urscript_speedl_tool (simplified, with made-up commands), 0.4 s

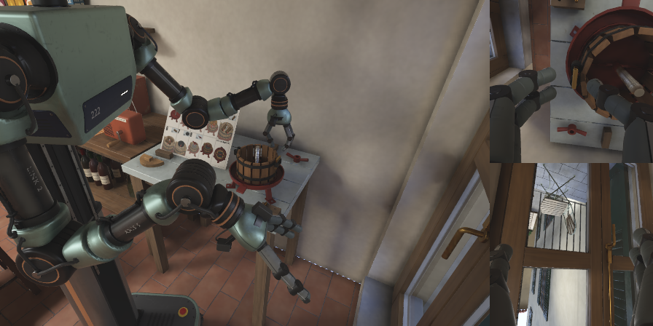R 102 405 320, 78 62 -9, 5 8 100, 126, tips 0 -75 146, 12 74 147, -12 74 147. L 138 478 897, 6 100 -6, -89 8 46, 33, tips 0 26 145, 12 -24 147, -12 -24 147. Base. Camera 730, 1 53 85, 100 -2 0

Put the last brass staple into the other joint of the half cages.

right: speedl(in_tool([0.001, -0.002, 0.000, 0.00, 0.00, 0.00]), a=5)
right: rq_move(0)
right: set_thumb([0.000, 0.000, 0.000])
right: set_index([0.000, 0.000, 0.000])
right: set_middle([0.000, 0.000, 0.000])
left: speedl(in_tool([0.194, -0.012, 0.187, -0.11, -0.13, 0.08]), a=5)
left: rq_move(188)
left: set_thumb([0.000, 0.000, 0.000])
left: set_index([0.000, 0.000, 0.000])
left: set_middle([0.000, 0.000, 0.000])
set_base([0.000, 0.000, 0.000])
